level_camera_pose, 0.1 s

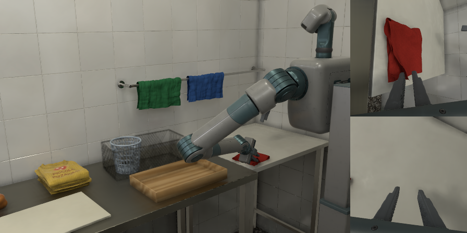R 555 550 2136, -22 96 16, 57 -1 82, 46. L 425 669 1760, 49 54 68, 32 -84 43, 17. Base. Camera 710, -1 24 97, 100 2 0
R639637784478596516557499582046 L606667690549554568532416543017 B500500500

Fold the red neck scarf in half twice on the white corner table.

L607667691550552569531415542017
